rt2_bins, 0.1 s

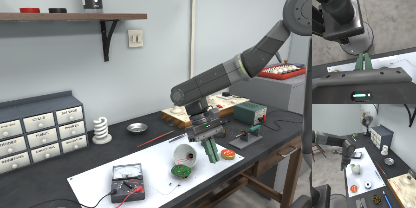R 159 -301 91, -3 45 -89, 99 -11 -9, 4. Camera 663 102 500, -54 -77 -33, -81 58 -3

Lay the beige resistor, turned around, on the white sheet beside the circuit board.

0 131 127 128 127 134 166 254
